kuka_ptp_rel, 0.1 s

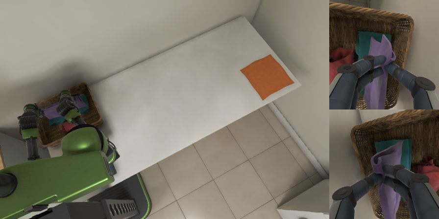R joints -19 4 105 -24 -52 -155, 609 -99 212, 37 -2 -93, -93 4 -37, 0, tips 0 -11 145, 12 5 146, -12 4 146. L joints -16 3 106 -20 -51 -158, 610 115 211, 37 1 -93, 93 3 37, 0, tips 0 9 144, 12 -5 144, -12 -6 145. Torso joints 744. Base. Camera -202 -422 1560, 34 -12 -93, -41 -91 -3

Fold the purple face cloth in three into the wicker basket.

R: PTP_REL {A1 0.28, A2 0.60, A3 -1.47, A4 -0.01, A5 0.90, A6 0.15}
L: PTP_REL {A1 0.29, A2 0.57, A3 -1.40, A4 0.05, A5 0.88, A6 0.05}
